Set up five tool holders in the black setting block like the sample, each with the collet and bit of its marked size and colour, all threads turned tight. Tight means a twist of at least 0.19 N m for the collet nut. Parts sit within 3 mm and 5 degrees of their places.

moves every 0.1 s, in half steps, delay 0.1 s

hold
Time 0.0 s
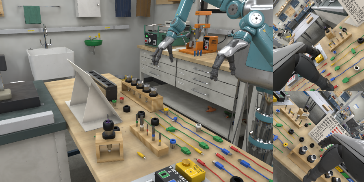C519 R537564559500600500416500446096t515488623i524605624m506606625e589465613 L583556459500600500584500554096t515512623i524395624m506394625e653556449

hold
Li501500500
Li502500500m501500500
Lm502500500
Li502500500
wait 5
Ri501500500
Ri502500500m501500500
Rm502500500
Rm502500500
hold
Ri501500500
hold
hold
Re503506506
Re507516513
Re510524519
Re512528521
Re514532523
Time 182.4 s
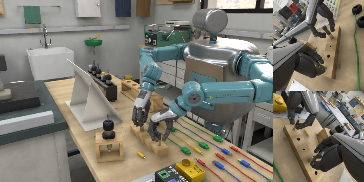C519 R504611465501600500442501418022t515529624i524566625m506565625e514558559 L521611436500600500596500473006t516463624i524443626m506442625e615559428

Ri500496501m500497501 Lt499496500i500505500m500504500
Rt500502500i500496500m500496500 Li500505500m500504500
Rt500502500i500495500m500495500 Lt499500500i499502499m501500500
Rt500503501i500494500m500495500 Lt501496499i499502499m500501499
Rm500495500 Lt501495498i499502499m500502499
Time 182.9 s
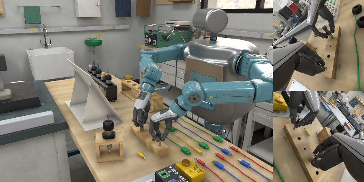C519 R504611465501600500442500419014t516532624i524561625m506560625e514559559 L521611436500600500596500473000t515461625i524448626m506445626e615559428

Rt500498500i500495500m500501500
Ri500494500m500501500
Ri500494500 Lt500497499i499503499
Rt500506499i499498499m500497499
Rt500509498i499499498m500495498
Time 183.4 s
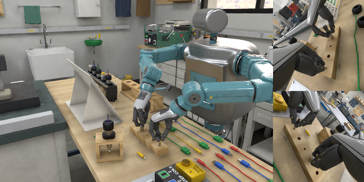C519 R504611465501600500442500419012t515530624i524554626m506559626e514558559 L521611436500600500596500473000t515460624i524448626m507445625e615559428

R500496502t500508499m500496499 L500496500
R500474500i499498499 L500478500
R500450504t500507499m500495498 L500456502
R494442520t500508498i499497499 L497450510e498474502
R484446543 L494454523e492472503
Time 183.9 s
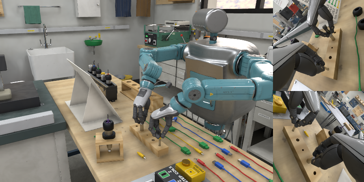C519 R504606466501600500442500418009t515533625i523555625m507558626e514556559 L521607436500600500596500473000t515460624i524448625m507445625e615557428

R473446572t500509497i500496498m499494497 L486454545500502500500
R466444595t500510497m499493497 L480450564
R463444607 L476448582500502500500
R461446611i499497499e463470609 L475450590
R461450613t501510497 L473452594502502498500
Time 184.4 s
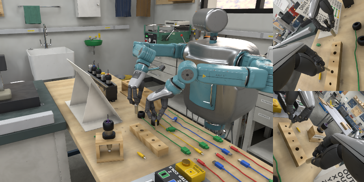C519 R496590488500600500442500419007t515534624i524554625m506558626e502547584 L516592452500600500596500472000t515460624i524449625m507445625e608549431

R461452615 L473454594502504500500e453466524
R459452614 L473456594e453462528
R459454614 L473456594500502500500
R460454617 L472456596500502500500
R460456617e512492602 L472458596500502500500
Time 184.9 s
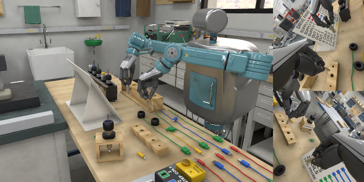C519 R486579515500600500442500419007t516534624i524554625m506558626e499544608 L510581474500600500595500470000t515460624i524449625m507445625e598541437

R458456616e519492596 L472460596500502500500
R458456616e523500591 L472462596500502500500
R458458616e528504587 L472460596
R458460616e530504579 L472460596500502502500
R459462614e531504571 L472464596
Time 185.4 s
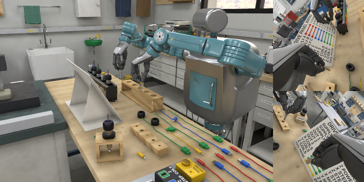C519 R475567550500600500442500418007t516534624i524554625m506558626e506544638 L502570503500600500595500469000t515460624i524449625m507445625e581531454

R459460614 L470466598502502500500
R460462617 L472468600502504500500
R460466617 L472468598e459478586
R459468614 L473472594500502502500e465478589
R461472609 L473478586e469488585
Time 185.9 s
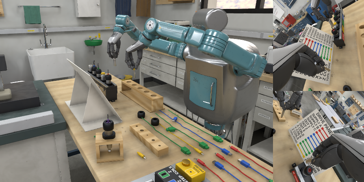C519 R464557581501600500442500418007t516534624i524554625m506558626e514546651 L494561529501600501594500466000t515460624i524449625m507445625e570525476

R469484587500500502500t500510497i499498499m500492496 L479490568e477496568
R478498562 L487500549
R489502531 L494502523
R497500510 L497500506500502500500
hold
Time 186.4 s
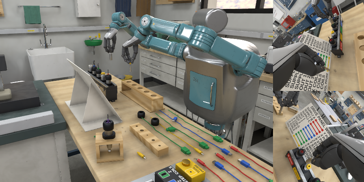C519 R458555598500600499442499418008t516534624i523554625m507558626e517547655 L490559542500600501594500466000t515460624i524449625m507445625e566525487

L500500500
B500499500
B501494500
B503483500
B505471500
